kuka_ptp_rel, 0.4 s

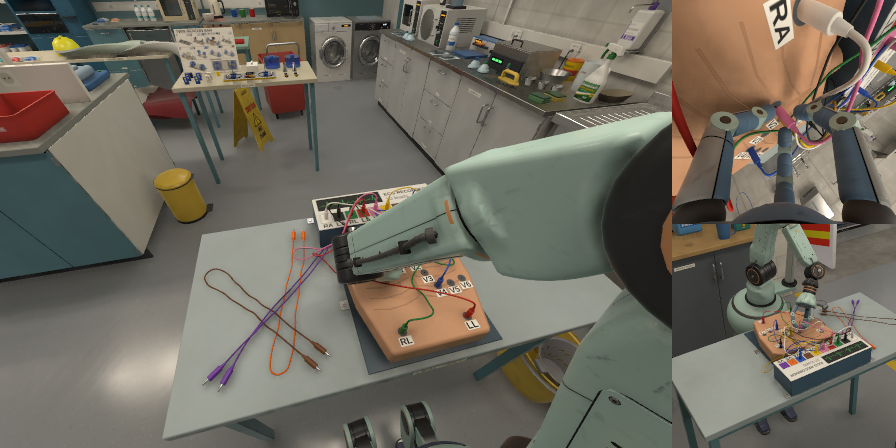R joints -20 2 135 -73 48 130, 378 -33 88, 40 -56 -73, 46 -56 69, 25, tips 0 -20 147, 18 11 146, -18 12 147. Torso joints 186. Base. Head -13 46. Camera 57 192 586, 68 -16 -72, -22 -97 0

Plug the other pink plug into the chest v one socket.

PTP_REL {A1 7.48, A2 -3.23, A3 -4.60, A4 21.09, A5 -7.39, A6 -25.56}
GRIP(24.6)
SET_index({index_x -3.1, index_y -2.4, index_z 0.8})
SET_middle({middle_x 3.5, middle_y -3.9, middle_z -0.5})
